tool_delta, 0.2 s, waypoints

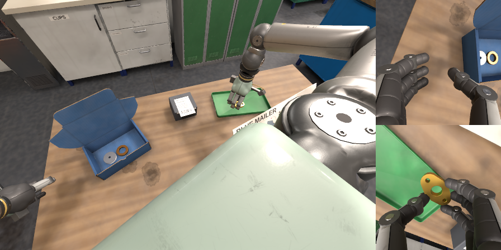R 231 604 515, -2 100 -2, -55 -2 -83, 32, tips 0 -23 144, 23 19 147, 0 27 146, -23 9 144. L -486 576 124, -11 84 53, 84 -21 51, 31, tips 0 25 145, 23 -23 147, 0 -24 147, -23 -24 146. Base. Head -39 57. Camera 719, 0 84 54, 100 0 0

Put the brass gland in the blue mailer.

R474546498500500485485t500517494i500485494m500489497r500499499 L500500500501500500499t500500499i500500500m500500500r500499500 B500499500 E501500
